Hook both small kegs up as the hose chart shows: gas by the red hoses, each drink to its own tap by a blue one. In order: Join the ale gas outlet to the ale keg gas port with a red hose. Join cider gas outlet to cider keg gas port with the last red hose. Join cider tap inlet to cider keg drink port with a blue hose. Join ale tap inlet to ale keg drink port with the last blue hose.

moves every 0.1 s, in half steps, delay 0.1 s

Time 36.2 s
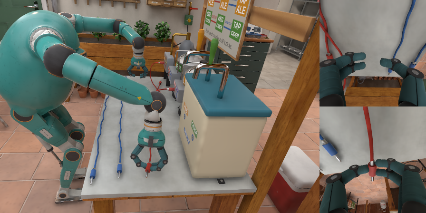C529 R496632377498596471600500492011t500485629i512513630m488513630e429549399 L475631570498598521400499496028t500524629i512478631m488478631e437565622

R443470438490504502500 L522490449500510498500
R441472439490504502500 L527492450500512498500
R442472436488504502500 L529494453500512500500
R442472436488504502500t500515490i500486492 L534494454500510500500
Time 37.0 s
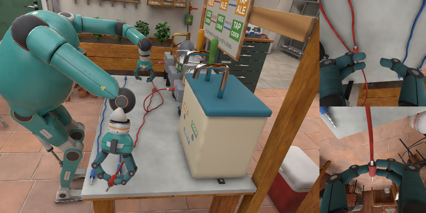C529 R473620351494590457599500487011t500485629i512513630m488512631e414531398 L488628552502598520401499510028t500524629i512478631m488478631e445564600

R450476447490504502500 L541500471500510500500
R458478453490504502500 L538498476500508500500
R467484466494502501500 L529500482500506498500
R476488474496502501500 L522500485500504498500
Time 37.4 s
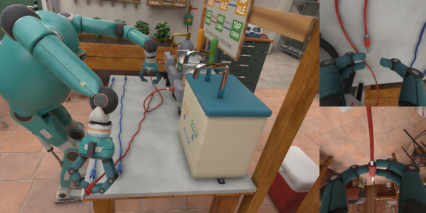C529 R462615340492587452599500484011t500485629i512513630m488512631e410528399 L497628546502598520401499517028t500524629i512478631m488478631e446565590

R487494486
L504500497
hold
hold
hold
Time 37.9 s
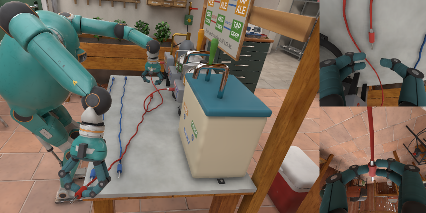C529 R460614338492587451599500483011t500485629i512513630m488512631e409527399 L499628545503598520402500518028t500524629i512478631m488478631e446565588

L501516494502498500500e500500488
L502532487504498499500
L500542480504496499500
L500548478504494499500
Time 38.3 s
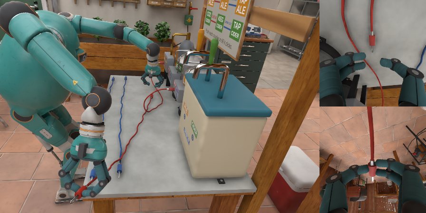C529 R460614338492587451599500483011t500485629i512513630m488512631e409527399 L499634542503597522401500516028t500524629i512478631m488478631e446567584

L500552480504494499500
L500552482504494497500
L502546487504496497500
L501538494
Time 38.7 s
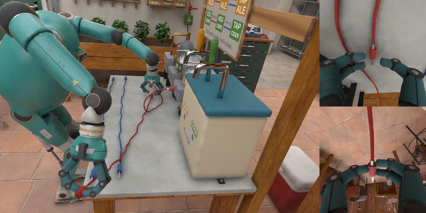C529 R460614338492587451599500483011t500485629i512513630m488512631e409527399 L499644538503597525401500512028t500524629i512478631m488478631e445573576

L500528498
L500518500
L500510500
L500504500
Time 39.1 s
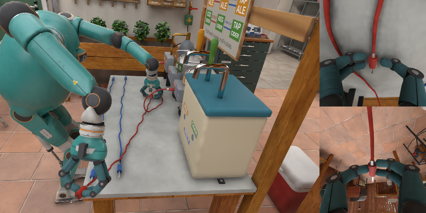C529 R460614338492587451599500483011t500485629i512513630m488512631e409527399 L499649538504597525401501512028t500524629i512479630m488478631e444576574

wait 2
Lt500495500i500504501m500505500
L500504498
Li500504501m500505500
L497502496t500497500i500504501m500505500
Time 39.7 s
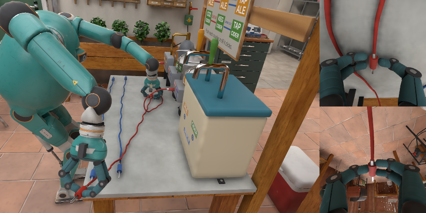C529 R460614338492587451599500483011t500485629i512513630m488512631e409527399 L499649538504597525401501512020t500519629i512482630m488482631e444576574

Rt500511494 Li500504501m500505500
Lt500497500i500504501m500505500
Lt500499500i500504501m500505500
Lt500498498i500501500m500502499
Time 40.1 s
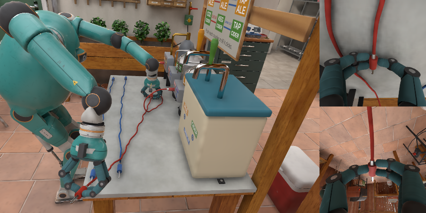C529 R460614338492587451599500483011t500485629i512513630m488512631e409527399 L499649538504597525401501512014t500518630i512486630m488486631e444576574

Lt500491494i500506497m500507496
R502498502 L498500500t500484489i500511493m500512492
R508498511500496500500 L498494500t500483489i500513493m500513492
R519496523500492500500 L500484502t500486493i500512495m500512494
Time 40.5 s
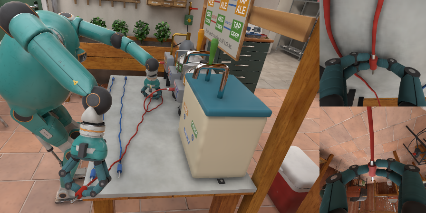C529 R461614339492587451599500484011t500485629i512513630m488512631e409527399 L499648538503597525401500512011t500516628i512487629m488487630e444576574

R532494538502488502500 L500474508t500488494i500510496m500510495
R546494554502484502500 L498468513
R559494570503478504500 L497470517500508500500i500511495
R567492580505476503500 L496476519500516500500
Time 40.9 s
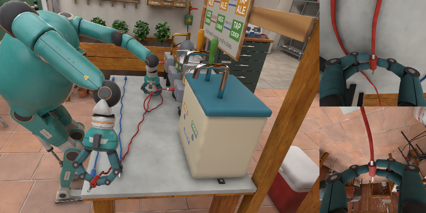C529 R470613350497587451600502496011t500485629i512513630m488512631e410527399 L498642540504597525401500514011t500515629i512486630m488487630e445572579

R570490586505474503500 L496480521498520500500e506478540
R570490584505474503500 L496480521498520502500
R572490585505474503500 L496480521500518502500
R570490586505474503500 L494484522500518500500
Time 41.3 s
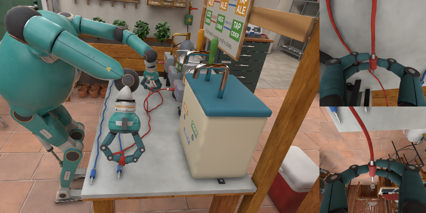C529 R486611368504589454599504516011t500485629i512513630m488512631e415531399 L498638545507597524404500528011t500515629i512487630m488487630e446568587

R563490589505476503500 L497484523498520500500
R554492595504474501500 L497484525498520500500
R541494602502474502500 L495486524498520500500
R530496606505474503500 L495486524498520500500
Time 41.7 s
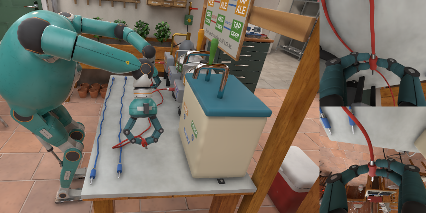C529 R497609388511590458594505534011t500485629i512513630m488512631e421537398 L497635549511597522409501542011t500515629i512487630m488487630e445566596

R516498609505474503500 L495486524500520500500
R504500609505474503500 L497486525500520500500
R497500609505476503500 L497486525498520500500t500489494i500511493
R496500611505476503500 L495486526498518502500
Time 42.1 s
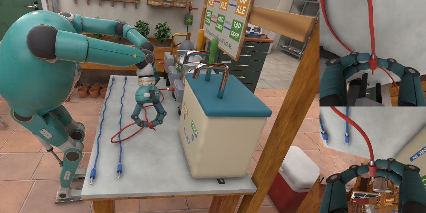C529 R499609412516592463586506552011t500485629i512513630m488512631e425541399 L496632555514597519417501555011t500516629i512487630m488487630e444564604

R498500611505474503500 L495488524500518502500
R495500609505474503500 L497486523500520500500
R495500609505474503500e547528521 L497486525498520500500
R496500611503474504500 L495486526498520500500
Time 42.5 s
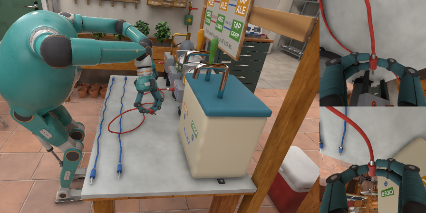C529 R498609435521593469574506567011t500485629i512513630m488512631e433547402 L495629560516597516426501567011t500516629i512487630m488488630e442562611

R496500611503474504500 L495488526500520500500
R496500611505474505500 L497486525500520500500
R495500609505476505500 L497486523498520500500
R495500609505476503500 L497486523498520500500
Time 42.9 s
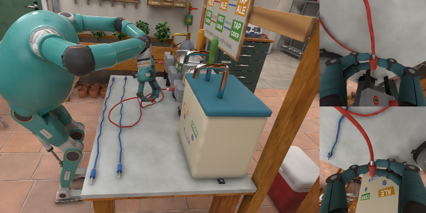C529 R497609459523594476560506580011t500485629i512513630m488512631e446556410 L495626565518597513436502577011t500516629i512487630m488488630e439560618

R496500611505474503500 L497488525500518500500e486486529
R496500613505474503500m500488493 L499488527500518500500e487484527
R497500609505474503500 L501488526498520500500
R497502607505474503500e549516570 L501488524498520500500
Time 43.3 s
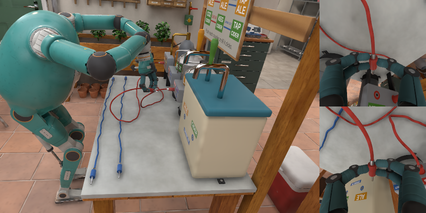C529 R497609483525595483543505590011t500485629i512513630m488512631e459563423 L494623570520598509448502586011t500516629i512487630m488488630e436558624

R495500609504474501500e546496574 L501488526498520500500
R496500611504474501500e543494579 L501490526500520500500
R495500609505474503500e539504582 L503492526500520500500
R496498609505474503500 L507488525500520500500
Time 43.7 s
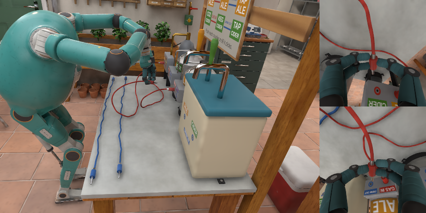C529 R496609507525596491525503597011t500485629i512513630m488512631e468563440 L495621576521598506462503592011t500516629i512487630m488488630e433556629

R495500609505474503500 L508492527498520500500
R496498611505474503500 L509490527498518500500
R496502611505474503500 L509494527500518500500
R498502611505474503500 L511494524500520500500
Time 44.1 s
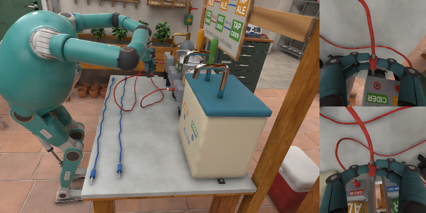C529 R495609531524597498505500600011t500485629i512513630m488512631e473565459 L497619581522598502475504597011t500516629i512487630m488488630e431556633

R507508607504474501500 L513496524498520500500
R516516601504474501500 L515496524498520500500
R530526578504478501500t500512494i500488493m500488492 L517498521500516500500
R541532553504482501500t500514492i500486492m500486491 L516498519500512498500
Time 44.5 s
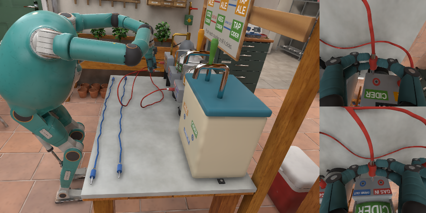C529 R498612552521598505487498599011t500485629i512513630m488512630e474567477 L500618586521598498489504599011t500516629i512487630m488488630e429556635

R540532527504488501500t500516491i500485491m500485490 L515500515
R533526510t500517490m500484490 L513500516500502500500
R518514500i500485491
R508506498
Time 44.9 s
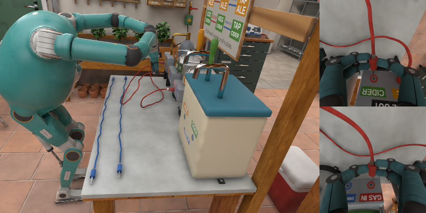C529 R505617556520598508482496598011t500485629i512513630m488512630e473569481 L502619589521598497492505600011t500516629i512487630m488488630e429557635

L500500500
Lt500489495i500512492
hold
hold
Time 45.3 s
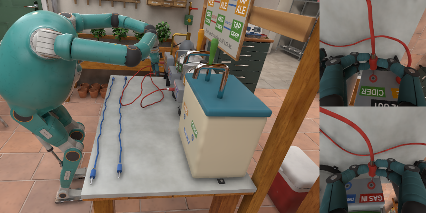C529 R505618556521598508482496598011t500485629i512513630m488512630e473569480 L502619589522598497492505600011t500516629i512487629m488488630e429557635

hold
hold
R514500499500502498500 L513500502502502498500
R527500501500504498500 L524500505501502494500
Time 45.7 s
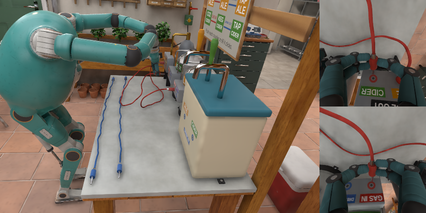C529 R506618556521597508483496598011t500485629i512513630m488512630e473569481 L503619590522597498492504600011t500516629i512487629m488488630e429557635

R527500503 L526500505
R523500503 L523500503
R523500503 L523498502
R525500503 L523498502
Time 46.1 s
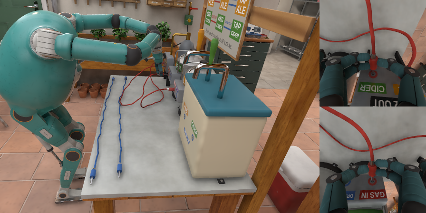C529 R512618556521597507484496599011t500485629i512513630m488512630e473569483 L509619590524597497493505600011t500516629i512487629m488488630e431558632

R527500503 L525500503i500511494
R527500503 L527500503
R527500503e499488515 L529500502
R527500503 L529500502
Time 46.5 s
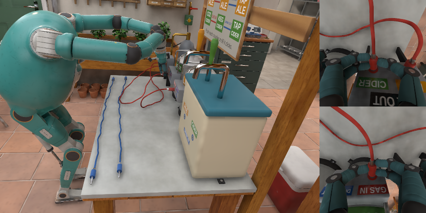C529 R518618557521597507484496599011t500485629i512513630m488512630e473567486 L514619591524597497493505600011t500516629i512487629m488488630e434559628

R525500501 L525500503
R529500502 L529498504t500487493i500512493m500511494
R529500502 L529500504502500498500t500484490i500512494m500513493
Rt500517488i500485492m500485491 L525500503t500482488i500514493m500514492
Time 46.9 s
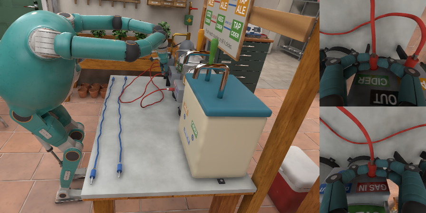C529 R518618557521598507483496599011t500484629i512513630m488512630e472567488 L515619591523597498493504600011t500516629i512487629m488488630e435559625

R518500500 L517500503e500490498
R508500500 L506500501
R502500500 L500500500
R498500498 L496500499
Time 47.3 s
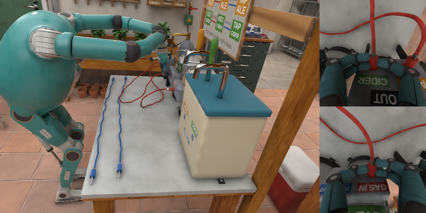C529 R518618557522597507484496599011t500484629i512513630m488512630e473567487 L515619591524597498493504600011t500516629i512487629m488488630e435558627

L498500500
R504500499 L502500500
Lt500484489i500513493m500513492
Lt500487492i500510495m500510494
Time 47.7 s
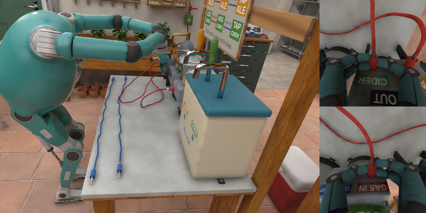C529 R518618557521597507484496599011t500485629i512513630m488512630e473567486 L515618591524597498493504600011t500516629i512487629m488488630e434558627

L502500500
Lt500488492
Rt500513492i500489494m500488494 Lt500490494i500508497m500508496
R504502499t500505497i500496498m500496498 L502502500t500496498i500503499m500503499
Rt500499500i500501500m500501500 Lt500501500i500499500m500499500
Rt500498500i500502500m500502500 Lt500502500i500498500m500498500
R502498500t500497500i500503500m500503500 L500498500t500503500i500497500m500496500
R494484499t500496500i500504500m500504500 L490480500t500504500i500496500m500495500
R481466498t500492501i500507500m500509500 L477460498500498500500t500507500i500493500m500490500
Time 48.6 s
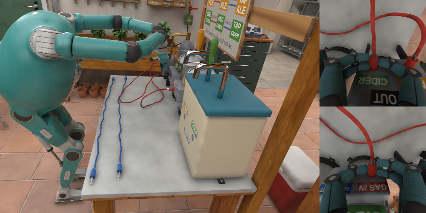C529 R518617557521597507484496599017t500481629i512516631m488515631e473566486 L515618591524597498493504600017t500519630i512484630m488486630e434557628

R462454495498504500500t500496500m500507500 L452450493500492500500t500504499m500493500
R448454494498510500500t500498500i500504500 L429450494500482502500t500502500
R437462492500518500500i500501500 L415462505500472502500t500499500e460466547
R430472488500526502500 L412476520498466502500e451470553
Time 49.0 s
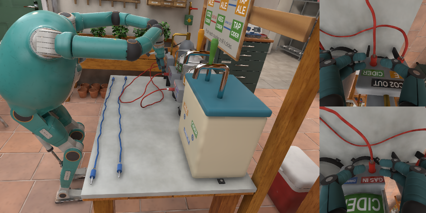C529 R510608556522597506489497599029t500476629i512522631m488522631e473563483 L504608590524597500484504599029t500524629i512478630m488478630e428551636

R433482471498530502500 L422488548498462502500e448480553
R444490454498532502500 L437496574499462504500e445490552
R457496439498532502500e504494448 L452502587499462504500e444492548
R470500431498530502500e502478438 L462504593500462502500
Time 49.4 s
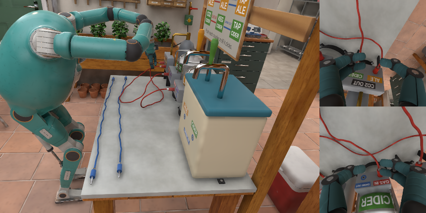C529 R496605548522597501511497599029t500477629i512522631m488522631e474563474 L488605602523597506458504590028t500523629i512478630m488478630e415547648

R479500427498530502500e499480435 L468504594500462502500
R483504424498530502500e497480433 L468506594500462502500
R485506424498530502500e493478434 L468506596500462502500
R487502423500532502500e489482437 L468504596500462502500
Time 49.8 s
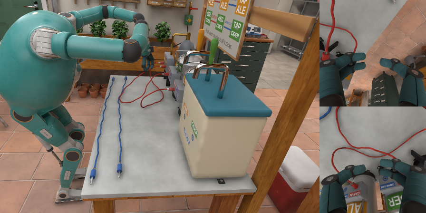C529 R492605532521598495533497594029t500477629i512522631m488522631e474558460 L481606622519597512434504575028t500523629i512478630m488478630e404546655

R487502423500532502500 L468502596498462502500
R487506423498530502500 L466506595500462502500
R487504425498530502500 L459510590500462502500
R485504426498530502500 L450514584500462502500
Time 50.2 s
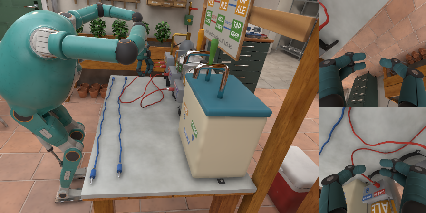C529 R489606516519598491553498585029t500477629i512522631m488522631e470557446 L473607643514598517416503553028t500523629i512478630m488478630e393546660

R487504423498532500500 L440520575500462502500
R487504423498532500500 L429526563500462502500
R487510423498530502500 L420532551500462502500
R489516425498530502500 L414536540500462502500
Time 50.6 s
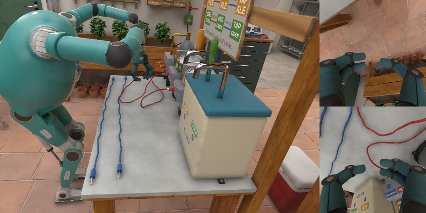C529 R485607499516598486572499570029t500477629i512522631m488522631e464556433 L459612658507598520404502527028t500523629i512478630m488478630e380545663

R490528431498530500500 L413536534500462502500
R492540438500530500500 L413538532500462502500
R496554448500530500500e474506462 L413538532498462502500
R500562457498530502500 L417538531498464500500
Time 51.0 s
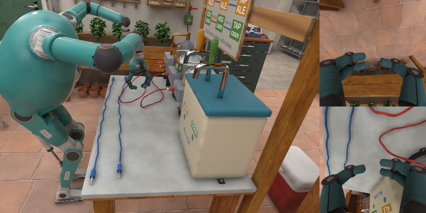C529 R483614485512598483585499552029t500477629i512522631m488522631e458557422 L440620666501598521400501499028t500523629i512478630m488478630e367543664

R502562471498528502500 L424538530500466500500
R504558481500524500500 L436536525500470502500
R502546489500518500500 L457534519498476502500
R503534493500514500500 L474530513498484500500
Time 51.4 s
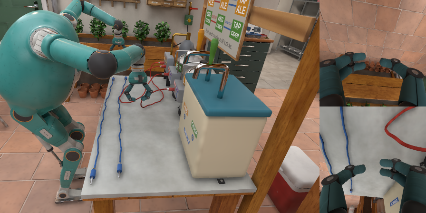C529 R484626479507598480594500535029t500477629i512522631m488522631e457562420 L425628672495598520403500476028t500523629i512478630m488478630e359541663

R502518498 L487518507500492500500
R500508500
hold
R500500500
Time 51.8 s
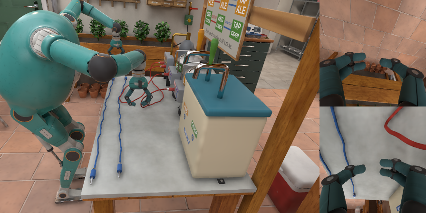C529 R484630478506598480595500530029t500477629i512522631m488522631e457563420 L423631673494598520404500470028t500523629i512478630m488478630e358541663

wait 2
B500499499
B499495498
B499491496
B498486494
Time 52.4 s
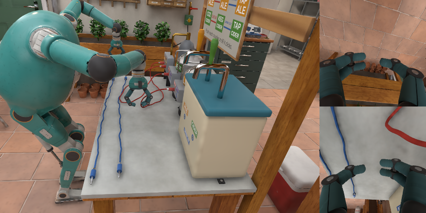C529 R484630475506598480595500530029t500477629i512522631m488522631e456563418 L424631670494598520404500471028t500523629i512478630m488478630e360541662

B498481492
B497477490
B497473488
B496470486
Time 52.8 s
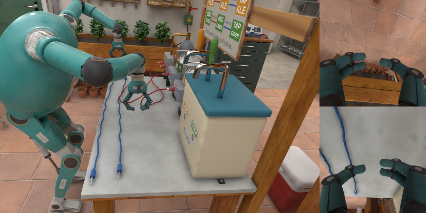C529 R483630463506598480596500527029t500477629i512522631m488522631e454563406 L429631659495598520403500474028t500523629i512478630m488478630e365541652

B496467485
B495465484
B495464484
B495463483
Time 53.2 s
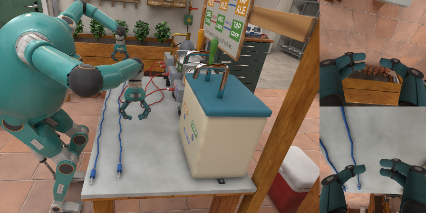C529 R482630442505598480597500523029t500477629i512522631m488522631e450563386 L437631641496598520402500479028t500523629i512478630m488478630e372541637

B495463483
B495463483
B495464484
B496465485
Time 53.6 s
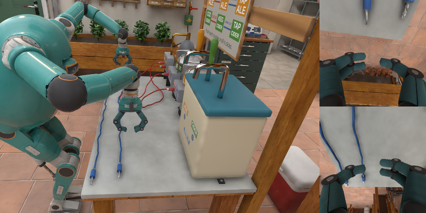C529 R479630420504598480598500518029t500477629i512522631m488522631e445563366 L444631621497598521401500483028t500523629i512478630m488478630e379541620

B496468486
B496471486
B497474488
B498478490
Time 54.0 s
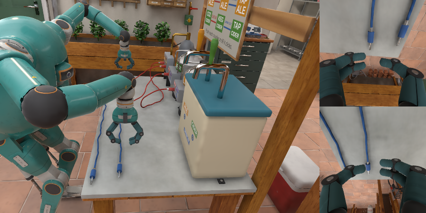C529 R476630402503598479599500514029t500477629i512522631m488522631e440563350 L449631605497598521401500487028t500523629i512478630m488478630e385541606

B498482492
B498487494
B499492496
B499496498
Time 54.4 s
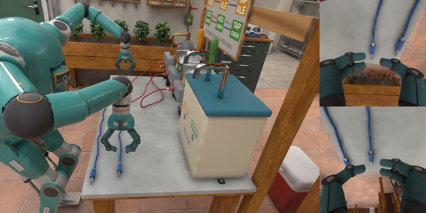C529 R475630394502598479599500512029t500477629i512522631m488522631e437563343 L452631597498598521401500489028t500523629i512478630m488478630e387541600

hold
hold
hold
hold
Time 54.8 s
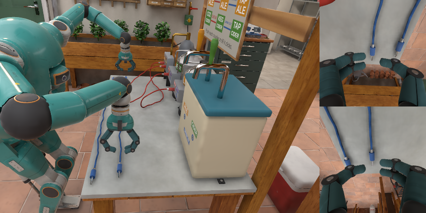C529 R475630394502598479599500512029t500477629i512522631m488522631e437563342 L452631597498598521401500489028t500523629i512478630m488478630e387541600

hold
R500518496 L499516507
R498538490 L499536513500502500500
R497552488 L498550516
R497558488 L499554518
